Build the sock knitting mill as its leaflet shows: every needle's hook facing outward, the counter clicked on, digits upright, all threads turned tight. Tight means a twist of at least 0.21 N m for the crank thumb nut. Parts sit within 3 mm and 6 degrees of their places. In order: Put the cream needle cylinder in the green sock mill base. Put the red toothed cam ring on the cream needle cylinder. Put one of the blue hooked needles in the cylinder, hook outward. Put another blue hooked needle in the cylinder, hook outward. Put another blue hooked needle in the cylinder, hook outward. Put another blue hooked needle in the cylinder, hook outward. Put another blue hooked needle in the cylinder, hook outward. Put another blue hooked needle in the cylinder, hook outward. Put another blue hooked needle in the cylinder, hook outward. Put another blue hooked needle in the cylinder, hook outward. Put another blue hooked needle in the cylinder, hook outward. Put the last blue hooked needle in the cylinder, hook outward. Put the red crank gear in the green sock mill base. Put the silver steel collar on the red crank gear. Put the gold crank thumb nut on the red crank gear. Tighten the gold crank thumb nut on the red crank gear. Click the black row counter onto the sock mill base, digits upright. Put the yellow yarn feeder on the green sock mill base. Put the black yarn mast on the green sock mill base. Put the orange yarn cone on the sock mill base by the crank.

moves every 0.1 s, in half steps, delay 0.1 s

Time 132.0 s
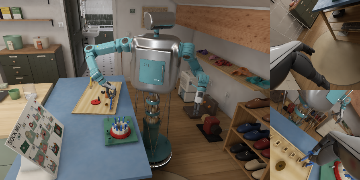C527 R459669550500600495600500495000t515535624i516555626m506544566e411597612 L615677522502599515529485594096t515512623i521394624m504394625e636633607

R594466477503524500500
R610468464501532498500
R609472451501536498500m500501499
R602474438502542497500e522536413
R593478423501546496500
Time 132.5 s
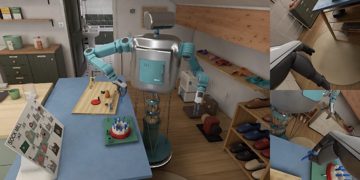C527 R484661541499600497595500470000t515535624i516555626m506545563e414605596 L615677522502599515529485594096t515512623i521394624m504394625e636633607

R577482405501548496500
R557486392501550496500
R531490382501550496500
R509496378500550497500
R488502376500546497500
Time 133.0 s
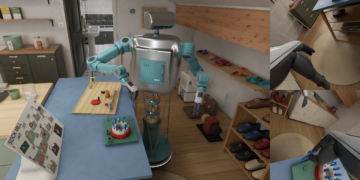C527 R500657513501600499573498432000t515535624i516555626m506545563e426614573 L615677522502599515529485594096t515512623i521394624m504394625e636633607

R470508380500542497500
R453516387498536499500
R449522402498530499500e525498468
R457526428500520500500
R469526458500512500500
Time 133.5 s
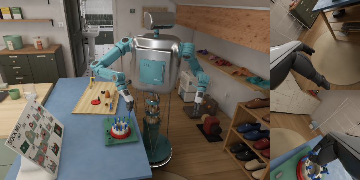C527 R492660484503600498547497412000t515535624i516555626m506545563e434614563 L615677522502599515529485594096t515512623i521394624m504394625e636633607

R484520482
hold
hold
hold
hold
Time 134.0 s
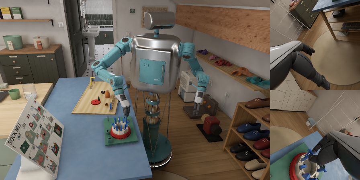C527 R489663481503600498544497410000t515535624i516555626m506545563e435615563 L615677522502599515529485594096t515512623i521394624m504394625e636633607

hold
R497500500
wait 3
R500500500497500500500
R501500498494500498500
R501502498494498498500
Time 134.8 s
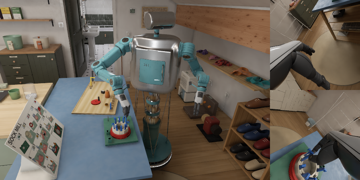C527 R489663481504600496544495411000t515535624i516555626m506545563e434615564 L615677522502599515529485594096t515512623i521394624m504394625e636633607

R500508500496498499500
R502512501
R502512501
R500512500
R500512500
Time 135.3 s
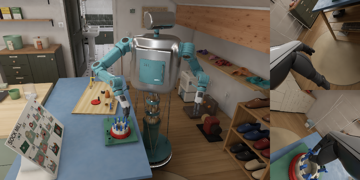C527 R489666481504600494545493411000t515535624i516555626m506545563e435617564 L615677522502599515529485594096t515512623i521394624m504394625e636633607

R500512500
R500510500
R500512500
R500512500
R500512500
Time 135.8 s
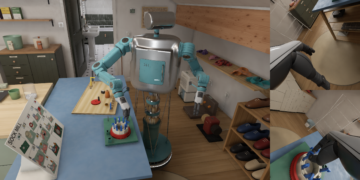C527 R489669481504600494545493411000t515535624i516555626m506545563e435618565 L615677522502599515529485594096t515512623i521394624m504394625e636633607

R500512500
R500512500
R500510500
R500510500
R500510500
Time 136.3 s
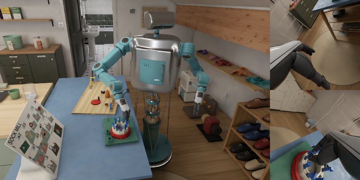C527 R489672481504600494545493411000t515535624i516555626m506545563e436619565 L615677522502599515529485594096t515512623i521394624m504394625e636633607

hold
hold
R500500500t502509497i502491496
Rt501503499i501497499
Rt500499500i500501500
Ri499501500
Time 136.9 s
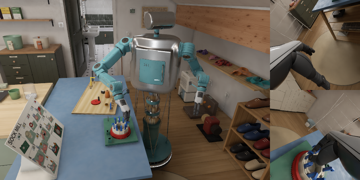C527 R489672481504600494545493411002t515534624i516556626m506545563e436620565 L615677522502599515529485594096t515512623i521394624m504394625e636633607

Rt500498500i499502500
R500496500t500498500i500502500
R500480500t500497500i500503500
R498460499500502500500i500503500m500500501
R487454500501506498500t500496500i499507500m500498504
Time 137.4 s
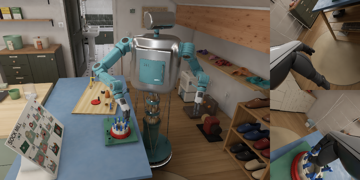C527 R489668480504600494545493411006t515531624i516559626m506545563e435618565 L615677522502599515529485594096t515512623i521394624m504394625e636633607

R472458501502512497500t500498500m500499504
R441468504503526492500m500499507
R411474509505542491500m500500505
R393484520505556487500m500501504e455490554
R390490531505566484500m500500502
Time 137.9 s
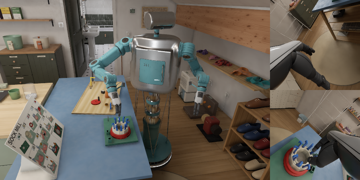C527 R471660483510599495516494401011t515529624i515565626m506544571e427615573 L615677522502599515529486594096t515512623i521394624m504394625e636633607

R398496542502570481500m500500502
R414500552499572482500m500500502
R428504560498572483500m500500502
R441506568496570482500
R458510576494570482500
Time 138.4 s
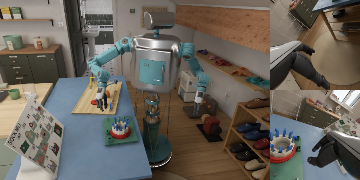C527 R448660499521596482446496416011t515529624i515565626m507543574e419616593 L615677522502599515529485594096t515512623i521394624m504394625e636633607

R472514582491572483500
R487518591488572486500e500512561
R502520598487572487500
R519524606486572489500
R533528610486568492500
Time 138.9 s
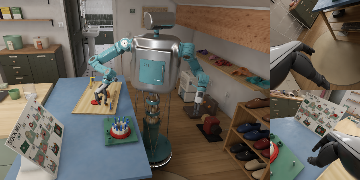C527 R447664524513590458405498468011t515529624i515565626m507543574e420621610 L615677522502599515529485594096t515512623i521394624m504394625e636633607

R546532604487560495500e544558532
R550534592488552496500e549560525
R540534566492536497500
R528532539497520498500
R515522517500508500500
